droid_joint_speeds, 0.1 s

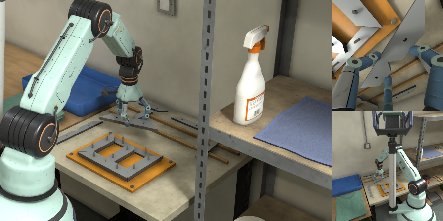R joints -39 40 90 -7 46 2, 410 351 76, -2 -2 -100, 75 67 -2, 69, tips 0 -23 149, 46 27 144, -44 26 145. Torso joints 273. Base. Camera -281 -1295 1059, 40 79 -47, 89 -45 1

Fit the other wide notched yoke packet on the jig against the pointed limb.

[0.05, -0.12, 0.16, -0.04, -0.06, -1.24, 0.62, 0.000, 0.000, 0.000, 0.000, 0.000, 0.000, 0.000, 0.000, 0.000, 0.000, 0.000, 0.000, 0.00]
